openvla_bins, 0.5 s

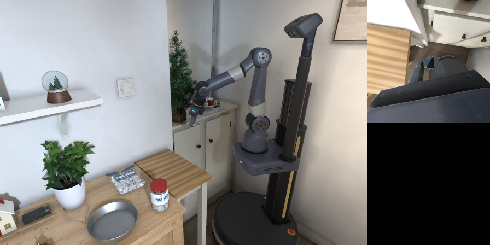R 51 1 1271, -23 82 53, 42 -41 81, 27. Base. Camera 648, -2 -93 -37

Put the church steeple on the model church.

184 96 194 129 137 128 1 128 128 128
